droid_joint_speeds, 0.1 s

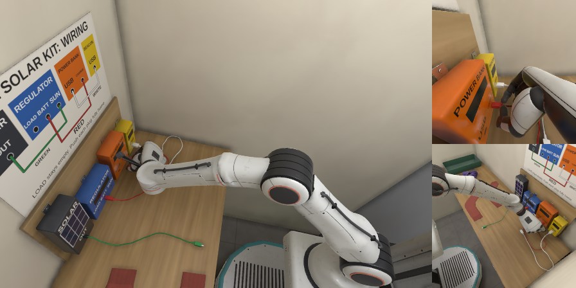R joints 11 50 81 -90 45 153, 834 -284 80, 62 -13 -78, -18 -98 2, 1, tips 21 45 155, 27 71 156, 10 64 89, -15 61 80, -31 59 72. Torso joints 541. Camera 530 238 892, -2 -66 -75, -97 -15 16

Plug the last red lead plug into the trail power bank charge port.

[0.00, 0.00, 0.00, 0.00, 0.00, 0.00, 1.00, 0.000, 0.000, 0.000, 0.000, 0.000, 0.000, 0.000, 0.000, 0.000, 0.000, 0.000, 0.000, 0.000, 0.000, 0.000, 0.000]
